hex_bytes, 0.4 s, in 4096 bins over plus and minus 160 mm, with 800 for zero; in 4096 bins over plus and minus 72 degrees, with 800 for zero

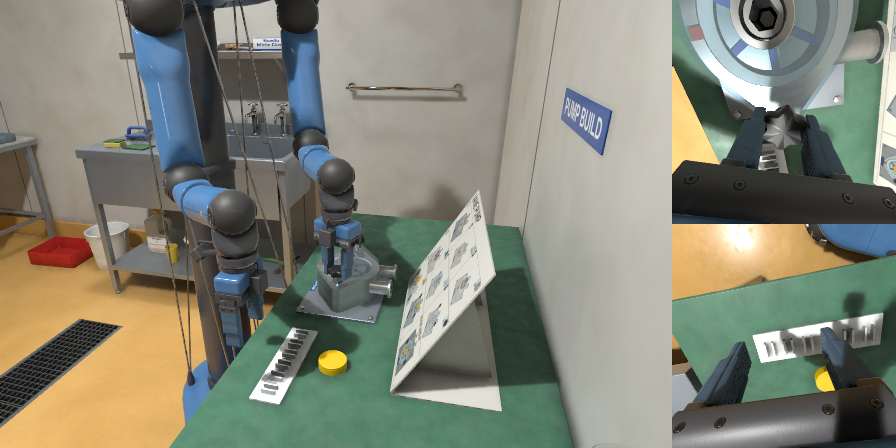R -173 481 686, 0 100 0, 27 0 96, 75. L -4 485 902, 0 100 0, 81 0 -58, 39. Base. Camera 596, -1 38 92, 100 2 0

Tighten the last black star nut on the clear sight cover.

800800800800800800338801804803800802D87FF9800800800
